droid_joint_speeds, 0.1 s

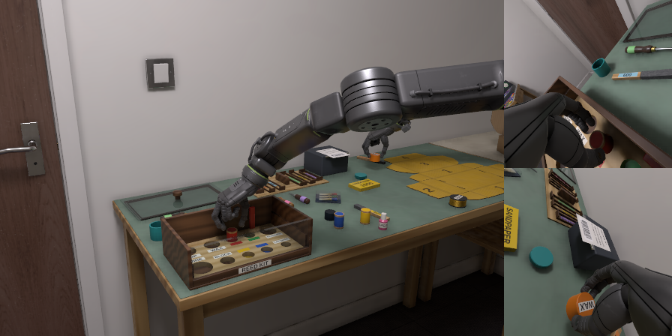R joints 75 43 -97 73 72 -34 6, 647 -246 62, 7 -12 -99, 87 50 0, 30, tips 13 19 104, 20 61 105, 5 62 105, -9 36 47, -18 35 43. L joints 87 55 -120 69 57 -55 96, 582 500 56, 0 0 -100, -50 -86 0, 31, tips 13 -18 104, 20 -61 105, 5 -61 105, -8 -34 55, -18 -33 50. Torso joints 767. Base. Camera -135 1124 500, 69 -66 -31, -69 -72 0

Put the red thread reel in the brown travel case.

[-0.01, -0.01, 0.00, -0.01, 0.00, 0.01, -0.01, 0.82, 0.000, 0.000, 0.000, 0.000, 0.000, 0.000, 0.000, 0.000, 0.000, 0.000, 0.000, 0.000, 0.000, 0.000, 0.000, 0.41, 0.30, 0.11, 0.55, -0.09, -0.33, -0.27, 0.62, 0.000, 0.000, 0.000, 0.000, 0.000, 0.000, 0.000, 0.000, 0.000, 0.000, 0.000, 0.000, 0.000, 0.000, 0.000, 0.004, 0.000, 0.000, 0.00]
